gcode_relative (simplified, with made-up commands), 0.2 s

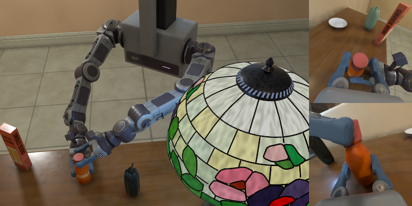R 651 26 47, 74 67 -7, 67 -74 0, 45. L 650 29 121, 61 -65 -46, -73 -68 0, 44. Base. Camera 1141 577 983, -66 -35 -67, -46 89 -1

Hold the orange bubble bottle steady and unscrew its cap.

T1 G91 G1 X0.0 Y0.0 Z0.0 A0.0 B0.0 C0.0 S36.6
T2 G91 G1 X0.5 Y0.2 Z0.6 A0.2 B0.0 C-2.8 S27.3
